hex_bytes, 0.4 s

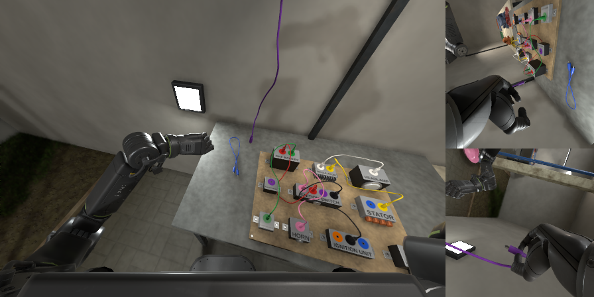R 96 0 351, -27 47 84, -96 -4 -28, 1, tips 15 30 90, 15 49 92, 5 38 52, -9 36 47, -18 36 42. L -64 374 341, 22 49 84, -97 0 26, 6, tips 14 -25 89, 15 -51 90, 6 -37 62, -8 -34 55, -18 -33 49. Base. Head 0 50. Camera 621, 0 77 64, 100 0 0

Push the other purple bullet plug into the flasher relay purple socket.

8017FB7FD800800800FFF8008008008008008008008008008008008008008008007A739792E89780784FE4A8038128147F97CD8107F38007FF80180080F7FD7FE80C800800800800800
